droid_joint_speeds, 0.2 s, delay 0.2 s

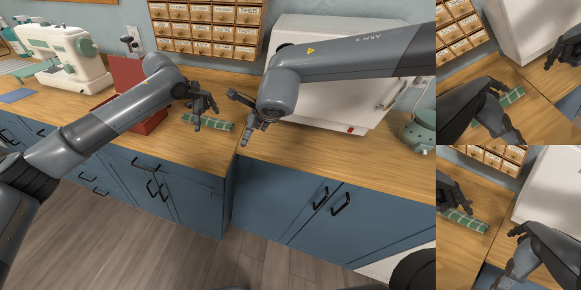R joints 123 79 -117 118 -103 62 -76, 524 -172 981, 11 21 -97, 83 -56 -3, 71, tips 17 -13 122, 29 105 124, 6 44 75, -13 40 67. L joints 66 37 -49 96 68 -70 35, 614 -40 980, -15 -17 -97, -82 57 2, 71, tips 17 13 122, 29 -105 124, 6 -44 75, -13 -40 67. Torso joints 576. Base. Head -8 45. Camera 123 -12 1334, 71 -10 -70, -14 -99 0

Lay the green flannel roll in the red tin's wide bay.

[0.03, 0.06, 0.00, 0.06, -0.02, 0.02, 0.01, 0.27, 0.000, 0.000, 0.000, 0.000, 0.000, 0.000, 0.000, 0.000, 0.000, 0.000, 0.000, 0.000, 0.00, 0.02, 0.00, 0.07, -0.02, -0.02, 0.05, 0.26, 0.000, 0.000, 0.000, 0.000, 0.000, 0.000, 0.000, 0.000, 0.000, 0.000, 0.000, 0.000, 0.000, 0.248, 0.003, 0.13, 0.00, 0.00]
